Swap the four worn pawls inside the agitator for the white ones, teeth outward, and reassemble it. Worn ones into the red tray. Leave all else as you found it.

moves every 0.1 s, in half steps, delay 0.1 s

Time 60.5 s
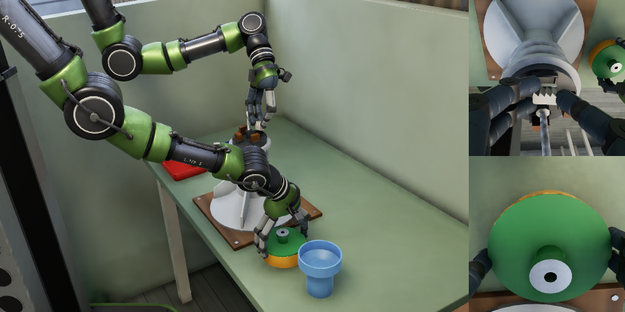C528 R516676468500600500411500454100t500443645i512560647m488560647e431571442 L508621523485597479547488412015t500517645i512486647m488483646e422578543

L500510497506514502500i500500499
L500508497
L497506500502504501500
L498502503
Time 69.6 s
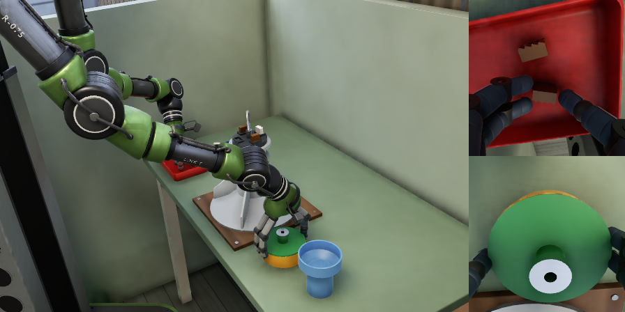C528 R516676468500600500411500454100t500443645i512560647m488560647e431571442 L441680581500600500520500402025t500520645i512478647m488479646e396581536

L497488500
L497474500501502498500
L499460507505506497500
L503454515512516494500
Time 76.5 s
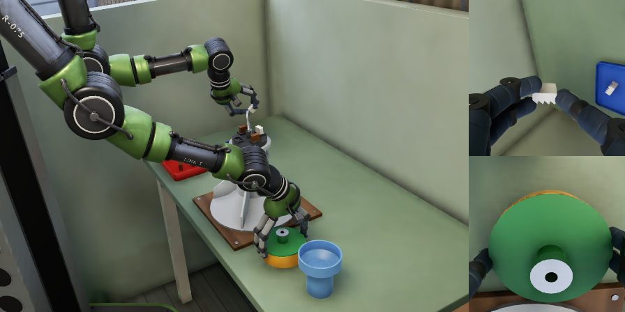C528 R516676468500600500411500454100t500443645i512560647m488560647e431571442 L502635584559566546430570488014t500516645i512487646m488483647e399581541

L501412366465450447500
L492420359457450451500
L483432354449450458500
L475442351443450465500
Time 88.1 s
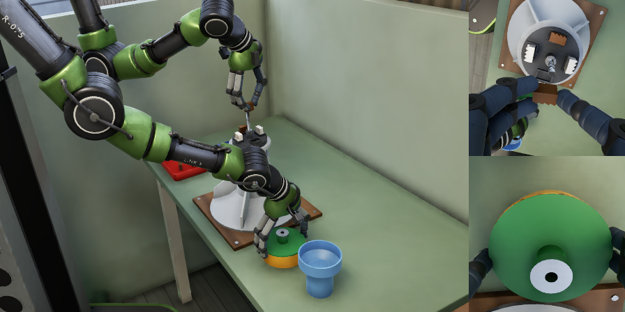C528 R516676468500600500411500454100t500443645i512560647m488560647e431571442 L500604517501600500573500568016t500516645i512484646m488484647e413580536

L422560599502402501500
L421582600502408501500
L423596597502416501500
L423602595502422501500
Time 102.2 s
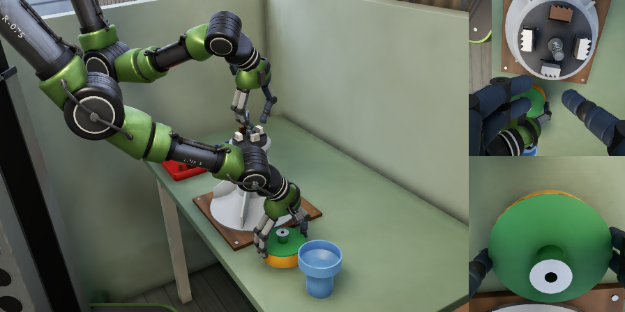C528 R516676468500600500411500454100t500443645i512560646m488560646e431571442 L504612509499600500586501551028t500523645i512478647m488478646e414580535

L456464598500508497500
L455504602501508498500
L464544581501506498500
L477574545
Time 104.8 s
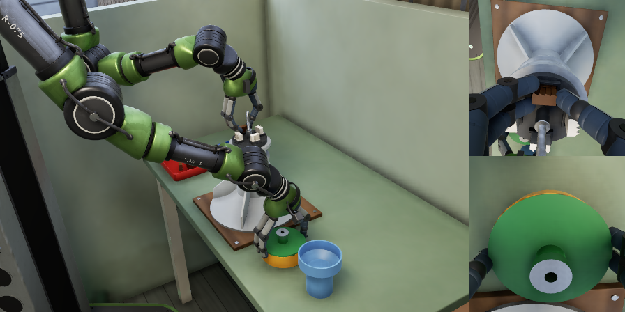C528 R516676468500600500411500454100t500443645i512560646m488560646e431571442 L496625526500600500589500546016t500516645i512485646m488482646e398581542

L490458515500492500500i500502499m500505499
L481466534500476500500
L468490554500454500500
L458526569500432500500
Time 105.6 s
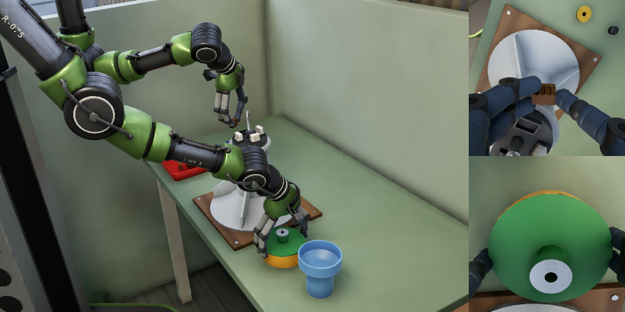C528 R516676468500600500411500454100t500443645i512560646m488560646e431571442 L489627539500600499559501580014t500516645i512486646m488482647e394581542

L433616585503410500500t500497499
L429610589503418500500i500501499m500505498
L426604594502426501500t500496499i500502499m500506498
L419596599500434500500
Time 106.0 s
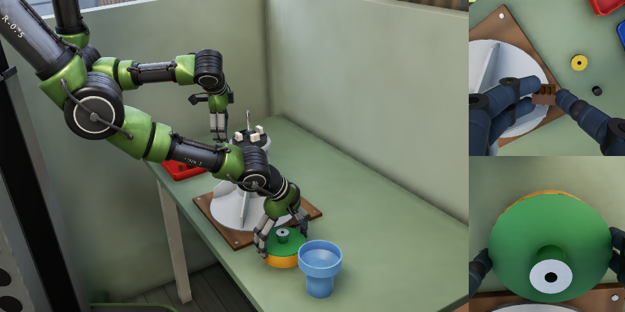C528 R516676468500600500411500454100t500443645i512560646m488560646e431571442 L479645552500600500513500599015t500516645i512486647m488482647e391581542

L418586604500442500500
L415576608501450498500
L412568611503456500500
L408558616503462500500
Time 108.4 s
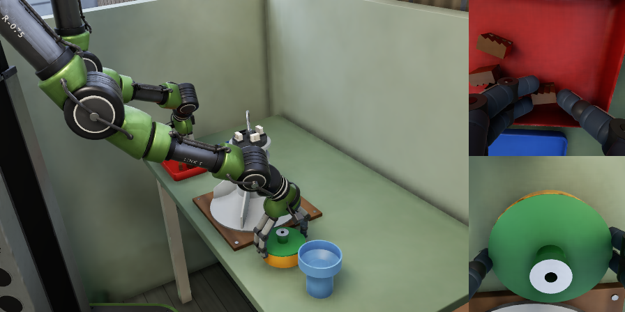C528 R516676468500600500411500454100t500443645i512560646m488560646e431571442 L445680597500600500457500590020t500519645i512484647m488480647e392581537

hold
hold
hold
L497494500
L497480500
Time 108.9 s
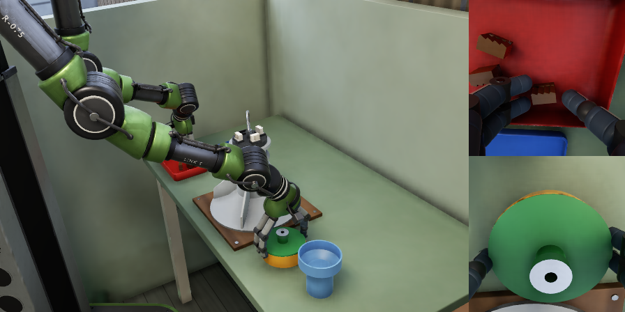C528 R516676468500600500411500454100t500443645i512560646m488560646e431571442 L445680597500600500457500590028t500523646i512478647m488477647e392581537

L504462501500496500500
L523446506500490500500
L547438512500474500500
L574440520500450500500
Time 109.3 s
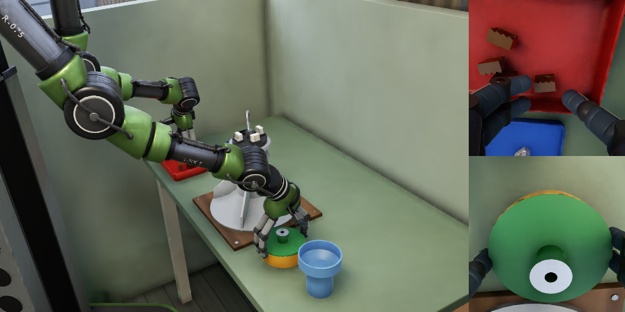C528 R516676468500600500411500454100t500443645i512560646m488560646e431571442 L447674597500600500454500589029t500523646i512478647m488477647e391581536

L590452525500424500500
L597474528498404499500
L597498528497400500500
L593520527499410502500
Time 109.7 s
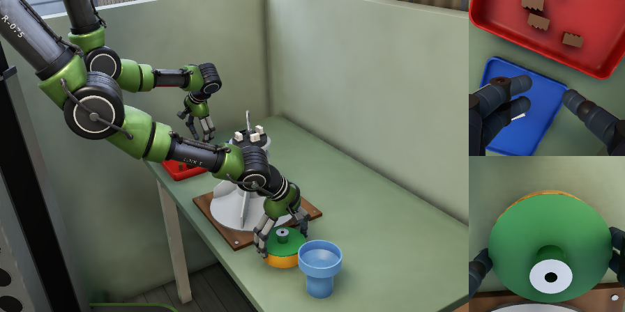C528 R516676468500600500411500454100t500443645i512560646m488560646e431571442 L461668601501600500423500564029t500523646i512478647m488477647e403581544

Rt500518501i500484502m500483502 L581532523499430502500
L563530517500454500500
L543522511500472500500
hold
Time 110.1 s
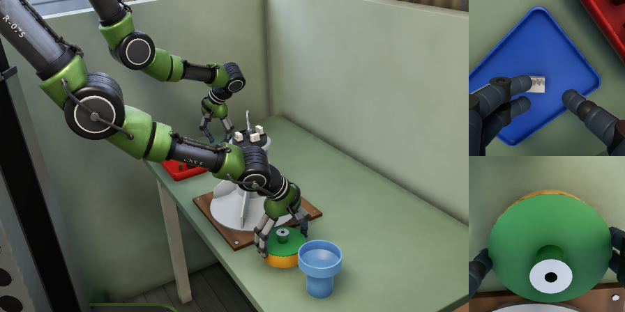C528 R516676468500600500411500454100t500443645i512560647m488560647e431571442 L473673605500600500405500532029t500523646i512478647m488477647e424576558

L509504502
hold
hold
hold
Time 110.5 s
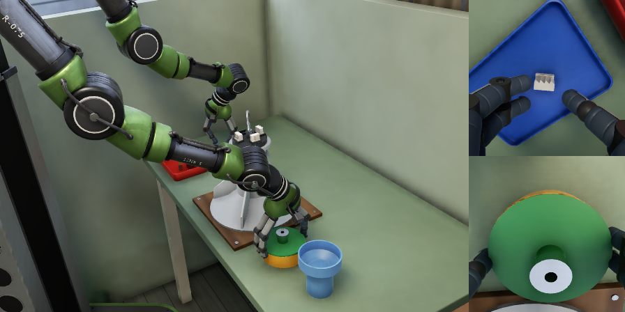C528 R516676468500600500411500454100t500443645i512560647m488560647e431571442 L475674606500600500404500528029t500523646i512478647m488477647e429574561

hold
L500510497
L500522497
L500530497
L500532497
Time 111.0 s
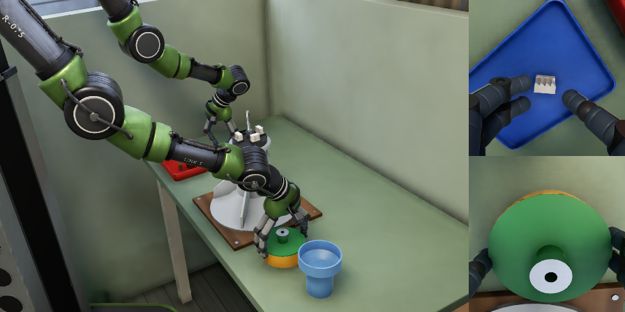C528 R516676468500600500411500454100t500443645i512560647m488560647e431571442 L476676606500600500404500528029t500523646i512478647m488477647e430573561

hold
L498512499
hold
hold
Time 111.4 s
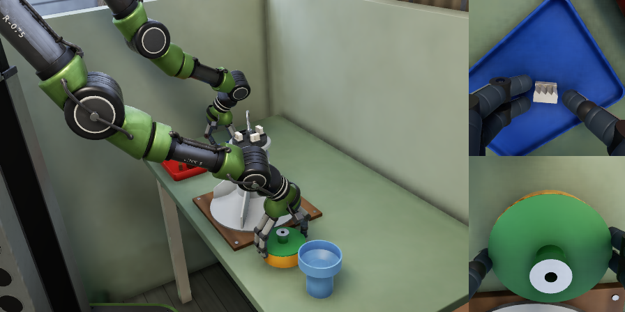C528 R516676468500600500411500454100t500443645i512560647m488560647e431571442 L476680605500600500404500528029t500523646i512478647m488477647e434571564

hold
hold
Lt500495500i500506500m500506500
hold
Lt500495500m500506500
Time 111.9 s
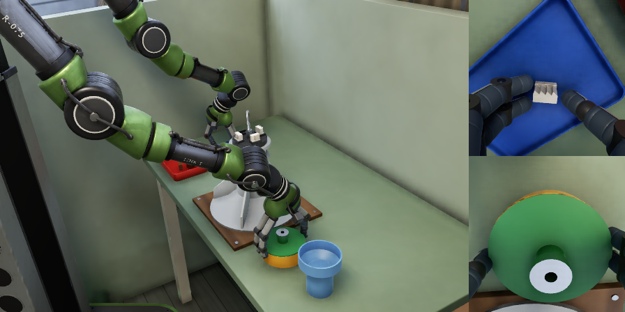C528 R516676468500600500411500454100t500443645i512560647m488560647e431571442 L476680606500600500404500528024t500521646i512480647m488480647e435571564

Lt500499500i500501500m500502500
Lt500496499i500503499m500504499
Lt500497499m500502499
L497490498t500496499i500504499m500503499
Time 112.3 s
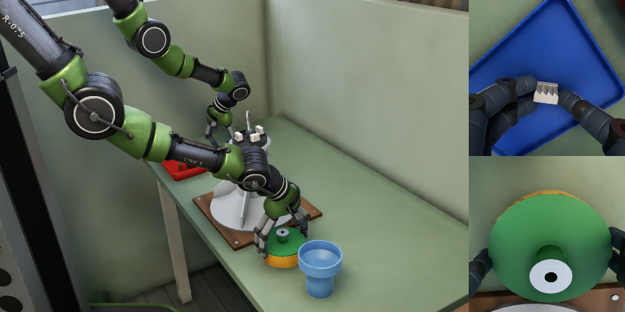C528 R516676468500600500411500454100t500443645i512560647m488560647e431571442 L476680606500600500404500528017t500518645i512482647m488485647e435571564

L497476498
L499458494501508498500
L500442487501520498500i500505499
L505426471502540497500
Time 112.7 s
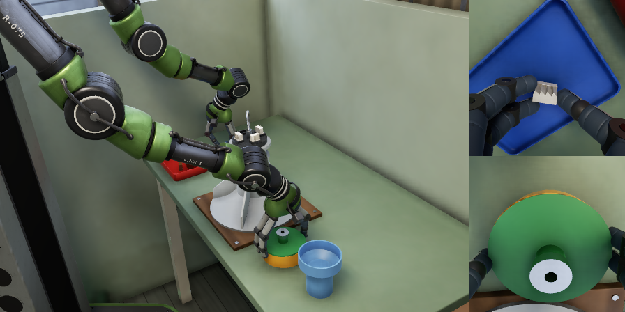C528 R516676468500600500411500454100t500443645i512560647m488560647e431571442 L476677605500600500404500529016t500517645i512482647m488486646e432573562

L511414445504560495500
L516404418503578492500
L521396396505590491500i500505498
L525394385504598488500t500496499i500506498m500502499
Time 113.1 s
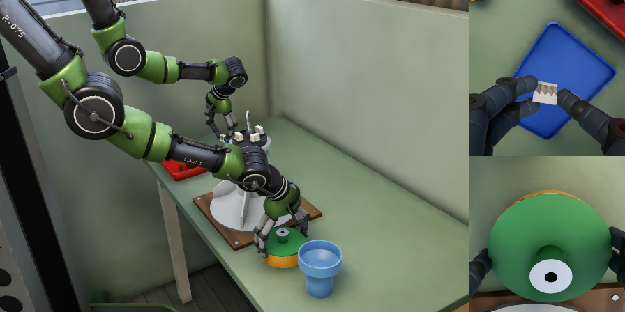C528 R516676468500600500411500454100t500443645i512560647m488560647e431571442 L478664597503600501418502558015t500517645i512483647m488486646e419578552

L525394377503600490500
L528398374501600488500
L529400373499600489500
L530402371497600488500
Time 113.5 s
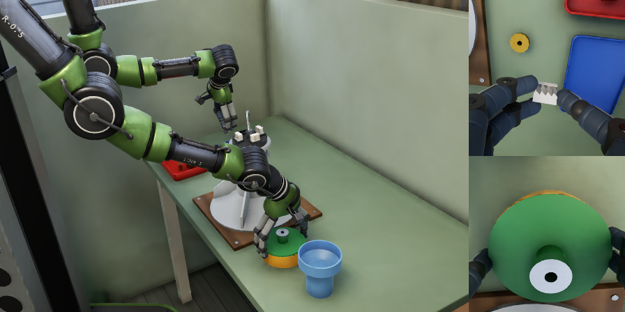C528 R516676468500600500411500454100t500443645i512560647m488560647e431571442 L483648579509600500459504591014t500517645i512483647m488488645e403581543

L532404370496600489500
L531406367495602491500
L531408367492604491500
L533412365492606491500
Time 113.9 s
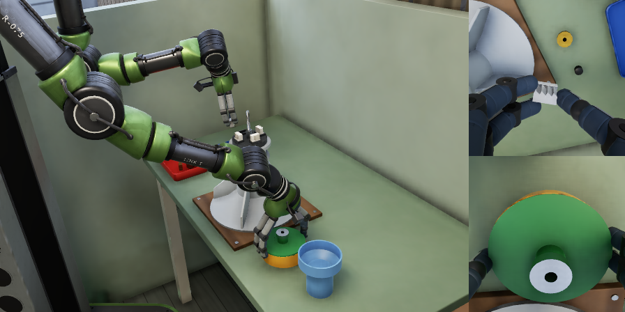C528 R516676468500600500411500454100t500443645i512560647m488560647e431571442 L488633558512599492512507599014t500517645i512483647m488488645e394581541

L534416366489608491500
L534428374488608493500
L531444387487602494500
L525466410488588496500
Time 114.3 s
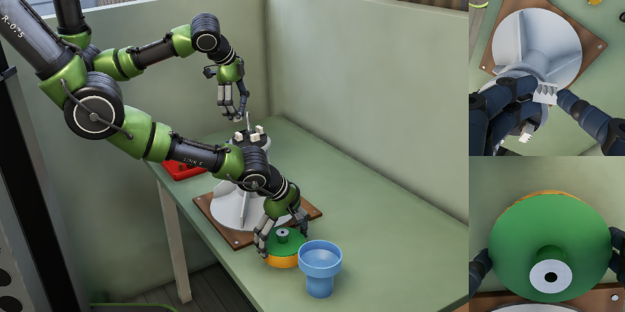C528 R516676468500600500411500454100t500443645i512560647m488560647e431571442 L493620538507598481564510576014t500517645i512483647m488488645e393581542

L517490437491568498500
L508508463494546498500
L504522482496526499500
L499524494
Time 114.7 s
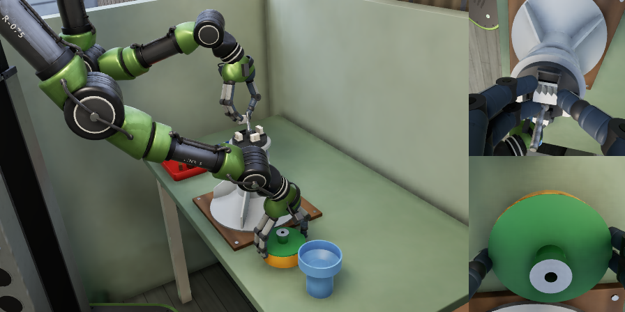C528 R516676468500600500411500454100t500443645i512560647m488560647e431571442 L496619528500597475587512548014t500517645i512483647m488488645e397581542

L498516499498504499500
L498508499
hold
hold
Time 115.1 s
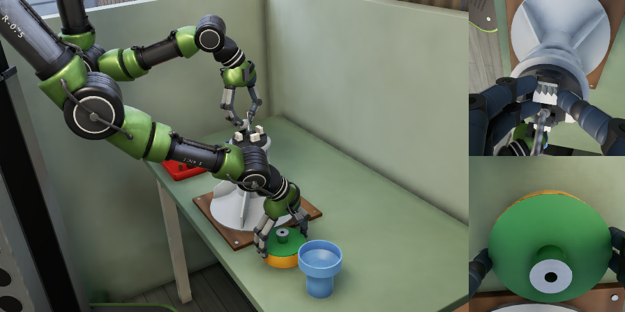C528 R516676468500600500411500454100t500443645i512560647m488560647e431571442 L496621527500597475589512545014t500517645i512483647m488488645e396581542

hold
hold
L498502499499494504500
L500506497500488510500
L500510497500486510500
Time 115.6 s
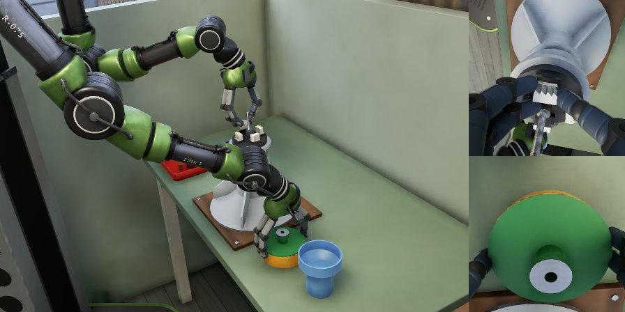C528 R516676468500600500411500454100t500443645i512560647m488560647e431571442 L496622527499597474588513546014t500517645i512483647m488488645e396581542

L500510497
hold
L499504502
L499502502507500501500
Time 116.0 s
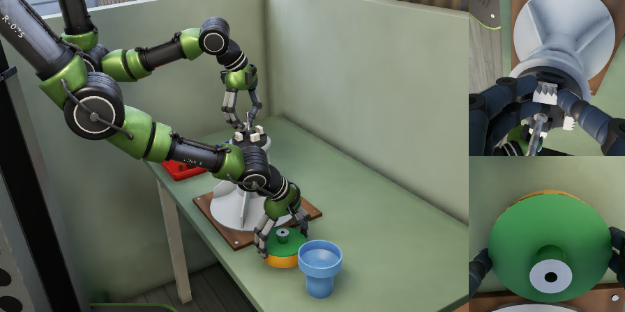C528 R516676468500600500411500454100t500443645i512560647m488560647e431571442 L497623527497597474585516551014t500517645i512483647m488488645e398581541

L500502500516500500500
L499502494524500499500
L500504490531500499500
L497504488534500499500
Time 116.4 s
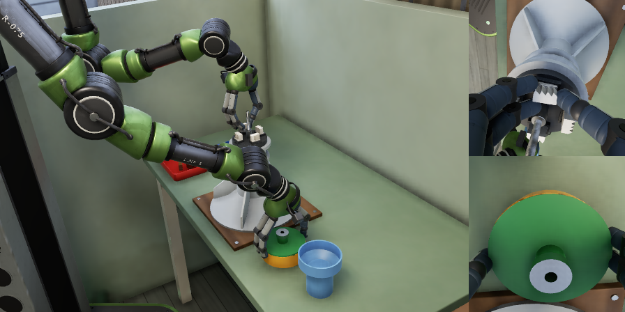C528 R516676468500600500411500454100t500443645i512560647m488560647e431571442 L497624527497598482585512552014t500517645i512483647m488488645e399581541

L497506488533500500500
L496504492524500499500
hold
hold
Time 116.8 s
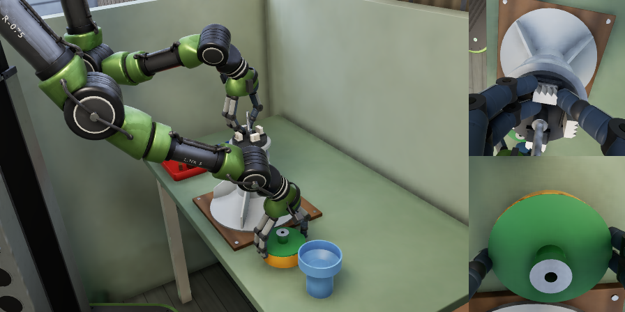C528 R516676468500600500411500454100t500443645i512560647m488560647e431571442 L497625526497600498585504553014t500517645i512483647m488488645e401581541

hold
hold
hold
hold
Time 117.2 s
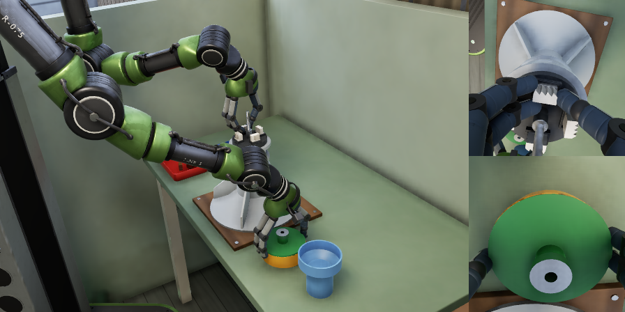C528 R516676468500600500411500454100t500443645i512560647m488560647e431571442 L497625526497600500585503553014t500517645i512483647m488488645e401581541

Lt500498499i500504499
Lt500499500i500501500
Lt500501500i500499500m500499500
Lt500503500i500497500m500497500
Lt500504500i500496500m500496500
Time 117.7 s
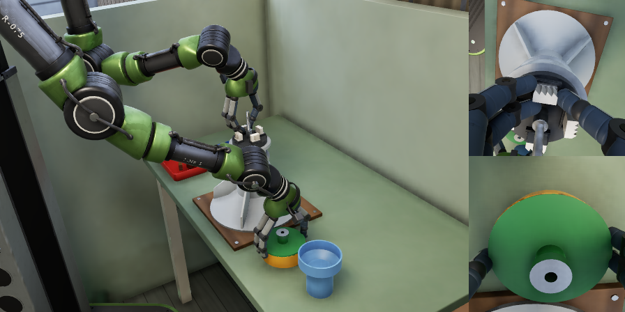C528 R516676468500600500411500454100t500443645i512560647m488560647e431571442 L497625526497600500585503553016t500518645i512482647m488488645e401581541

Lt500505500i500495500m500493501
Li500497500m500494501
Lm500495501
R498492499 L498494499m500496501
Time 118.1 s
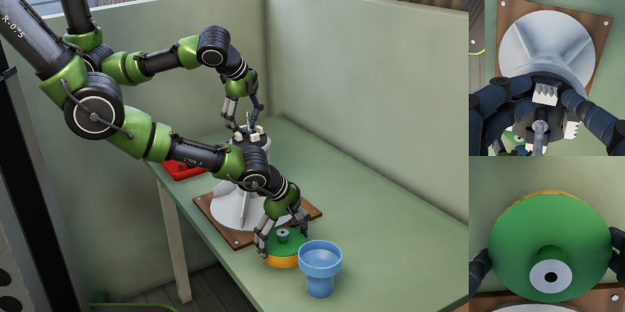C528 R516676468500600500411500454100t500443645i512560647m488560647e431571442 L497625526497600499585503553026t500523645i512477647m488482646e401581541

R498480499500498500500 L498482499
R498462503500492500500 L499468504498496499500i500501499
R495434509500478500500 L503460522495488496500
R491408518500464500500 L507462546487472490500
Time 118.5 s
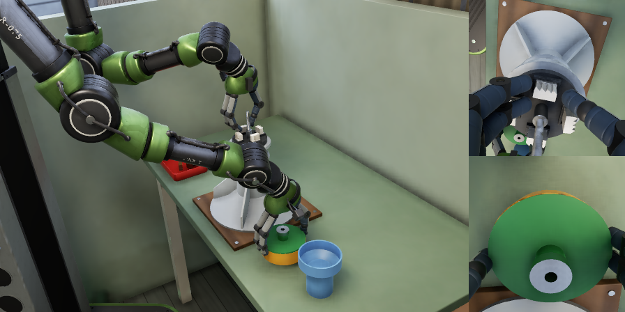C528 R516673468500600500412500452100t500443645i512560647m488560647e429572441 L497623526497600499584503554028t500523645i512478647m488479647e401581541

R488384529500452500500 L510472574477450484500
R485370539500444500500 L509488591466432478500
R484364546500440500500 L505510591455416477500
R483362550502440501500 L499532578447408476500
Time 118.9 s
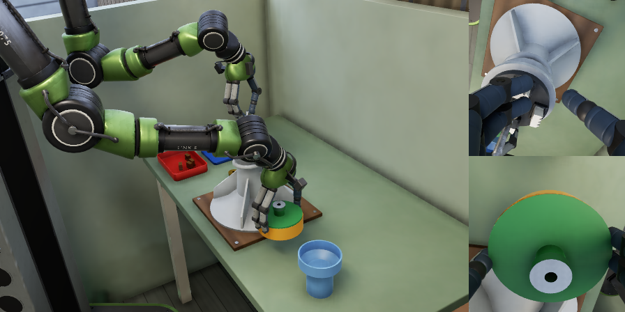C528 R515656472500600500427500432100t500443645i512560647m488560647e422575439 L499619537508599487568505573028t500523645i512479646m488479647e399581541

R481362554502440501500 L498548557442406480500
R481364556502440501500 L497558539439404480500
R480366561500438500500 L500560523438404482500
R479368565500438500500 L502560514437404483500
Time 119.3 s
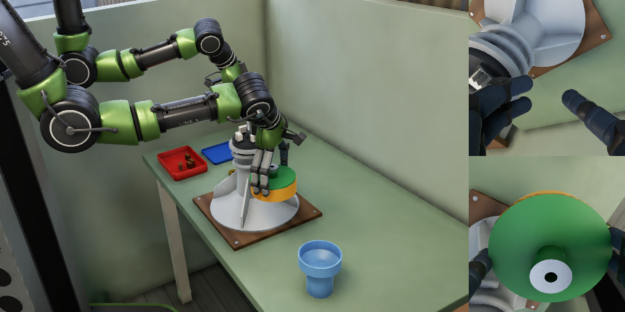C528 R512635481501600500452500412100t500443645i512560647m488560647e420576440 L499626545531589466526526593028t500523645i512479646m488479647e393581541

R477370568499438502500 L506558512438404484500
R475374574500436503500 L507556513438402484500
R474378581500434503500 L508552519440402486500
R471388589500434503500 L509548525440400489500
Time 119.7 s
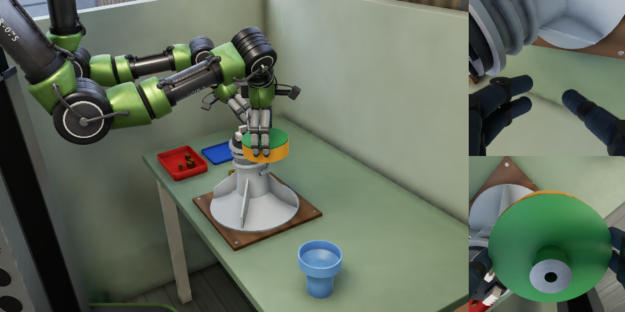C528 R508615491501600500484500401100t500443645i512560647m488560647e424574444 L501635547558572462483556581028t500523645i512479646m488479647e387580539

R468400602500432500500 L509544530442400490500
R465422610500434500500 L507544536442400493500
R464458614500440500500 L502544540442398493500
R465494605502452501500 L498544544444398494500
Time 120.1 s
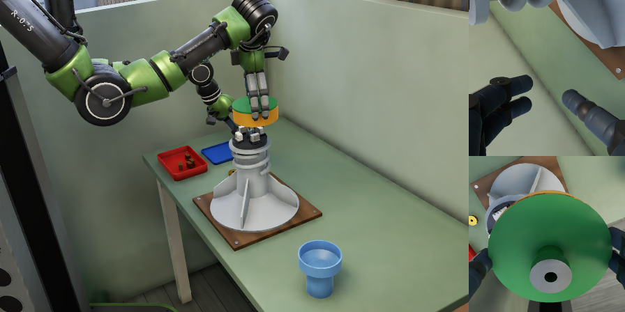C528 R504601507501600500520500402100t500443645i512560647m488560647e432569451 L503642552578558478453578541028t500523645i512479646m488479647e385580538

R473528576500468503500 L493544548444398497500
R484548543 L487544549446398498500
R491554518 L483546548444398499500
R495546503 L477546545446396501500
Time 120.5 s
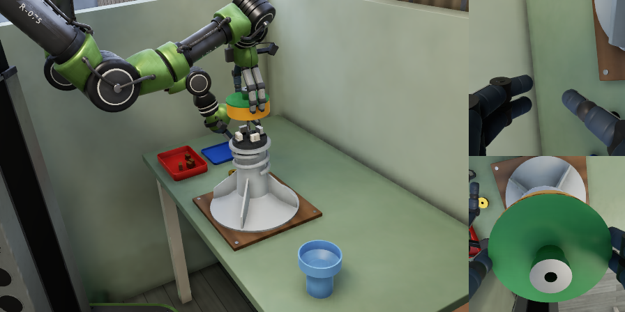C528 R500605519500600499537500407100t500443645i512560647m488560647e434566458 L503649560584554507447584487028t500523645i512479646m488479647e385580538

R496530499501498498500 L471548543445396502500
L465548541445398502500
L462548536443398504500
L459548529442398505500
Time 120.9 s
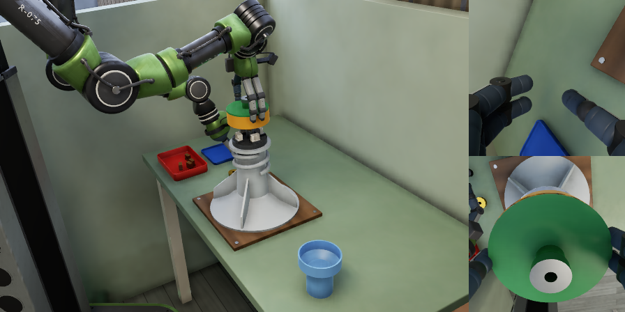C528 R500610519500600500538500408100t500443645i512560647m488560647e434566458 L499657568572561534468572438028t500523645i512479646m488479647e386580538

L458548521444400507500
L459546513443400508500
L459544506441400507500
L463540499440400509500
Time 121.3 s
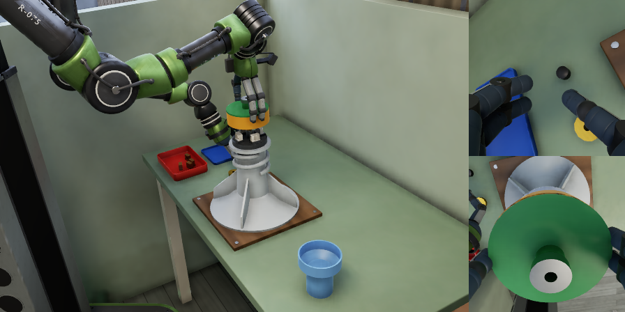C528 R500610519500600500538500408100t500443645i512560647m488560647e433566458 L492665572547576546508548413028t500523645i512479646m488479647e388580538

L466538488439402510500
L472534483439402510500
L479532478436404510500
L487528477436406510500
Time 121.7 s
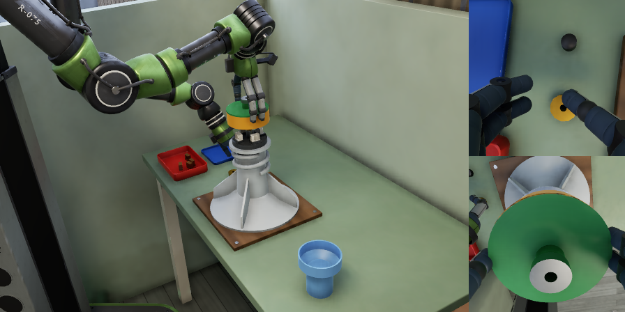C528 R500610519500600500538500408100t500443645i512560647m488560647e433566458 L486671571520591536554520418028t500523645i512479646m488479647e391581539

L495526478439410510500
L501522483446420511500
L501518488459438511500
L502512494471458508500
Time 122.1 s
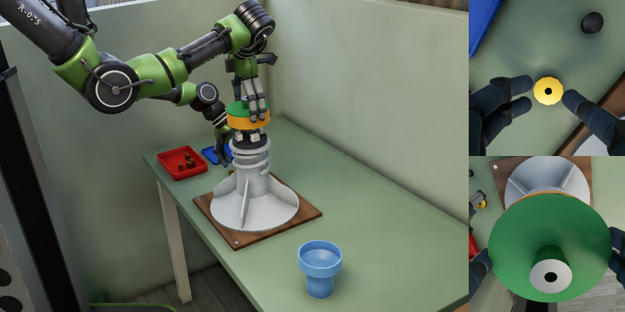C528 R500610519500600500538500408100t500443645i512560647m488560647e433566458 L485676567503599510586502448028t500523645i512479646m488479647e396581540

L500506497483476505500
hold
hold
hold
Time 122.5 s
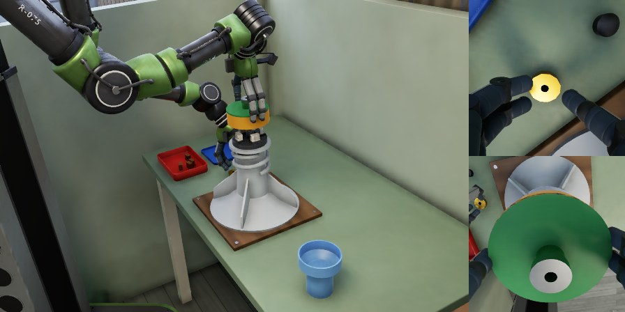C528 R500610519500600500538500408100t500443645i512560647m488560647e433566458 L486677567500600500592500461028t500523645i512479646m488479647e399581542

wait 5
R498500499
R497504500
R497506500
R497508500
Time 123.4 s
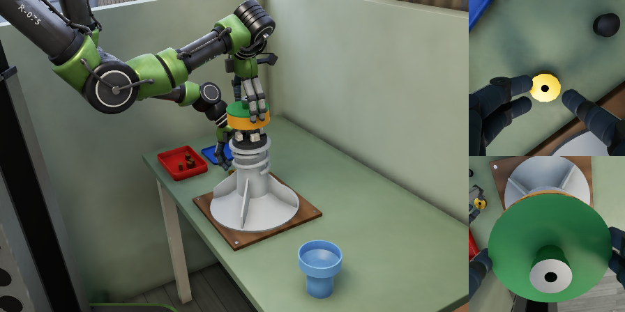C528 R500610519500600500538500408100t500443645i512560647m488560647e433566458 L486677567500600500592500461028t500523645i512479646m488479647e400581542

R498508499
R497508498
R497506498
hold
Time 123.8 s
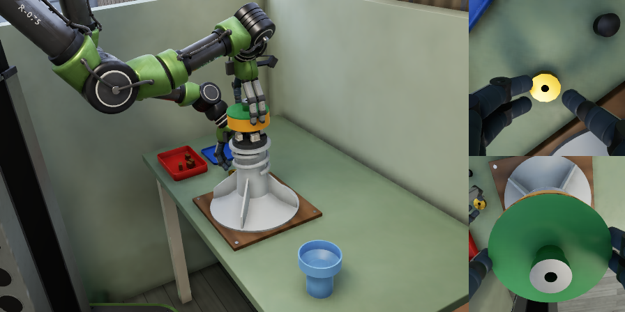C528 R500612520500600500538500408100t500443645i512560647m488560647e433566458 L486677567500600500592500461028t500523645i512479646m488479647e400581542

hold
hold
hold
R498504499 Lt500508500i500492500m500492500
R498512499
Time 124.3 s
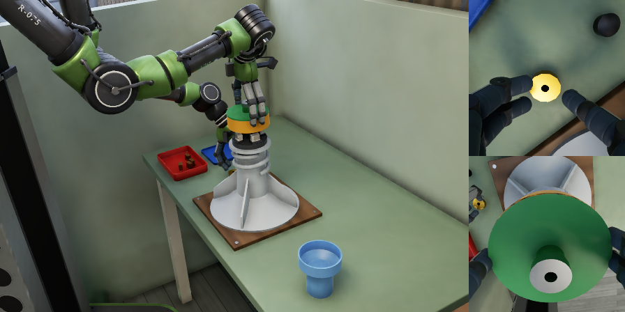C528 R500612520500600500538500408100t500443645i512560647m488560647e433566458 L485677567500600500592500461028t500523646i512478646m488478647e400581542

R498518499 Lt500506500
R498522499
R497526498
R495530496 L498500499
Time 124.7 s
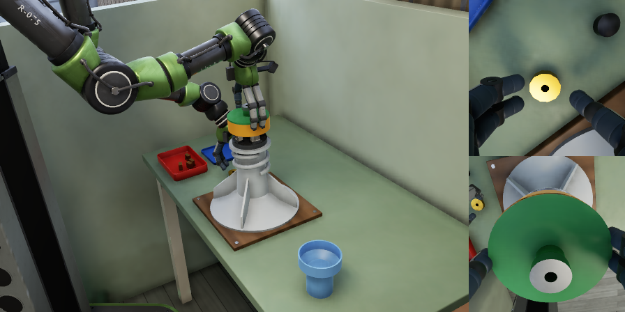C528 R500616520500600500538500408100t500443645i512560647m488560647e433566458 L486677567500600500592500461043t500530646i512471646m488471647e400581542

R497534498 L498510499
R497536498 L498520499
R497536498 L498528499
R497532498 L498528499
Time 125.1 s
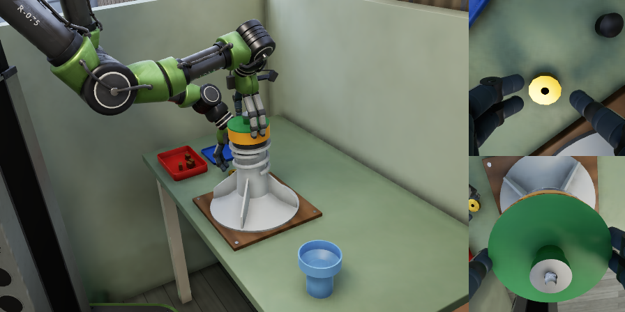C528 R500621519500600500538500408100t500443645i512560647m488560647e433567458 L485679567500600500592500461043t500530646i512471646m488471647e400581542

R497522498 L498520499
hold
hold
hold
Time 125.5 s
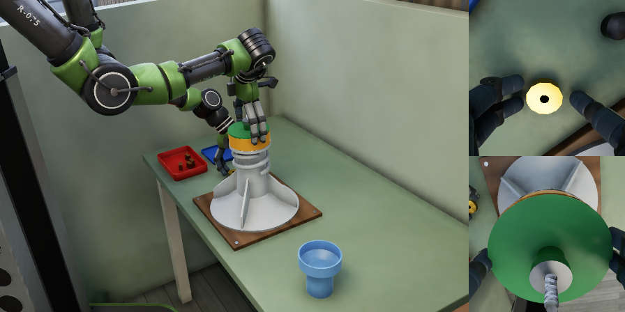C528 R500625519500600500538500408100t500443645i512560647m488560647e433567458 L486683567500600500592500461043t500530646i512471646m488471647e402581543

hold
hold
hold
L500500497
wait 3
Rt500513501i500488502m500488502 Lt500496500i500504500m500504500
Rt500504501i500496501m500496501 Lt500495500i500510500m500505500
Rt500499500i500501500m500501500 Lt500495500i500505500m500505500
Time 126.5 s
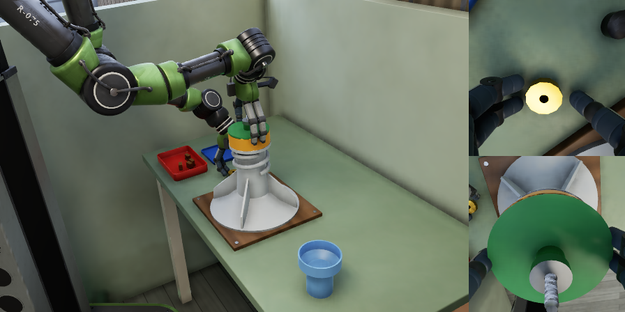C528 R499625519500600500538500408100t500443645i512560647m488560647e433567458 L486683566500600500592500461042t500530646i512471646m488471647e403581543

R498500499t500498500i500502500m500502500 Lt500495500i500505500m500505500
Rt500497500i500503500m500503500 Lt500495500i500504500m500505500
Rt500496500i500504500m500504500 Lt500498500i500501500m500502500
Rt500491500i500506500m500506500 Lt500495498i500504499m500504499
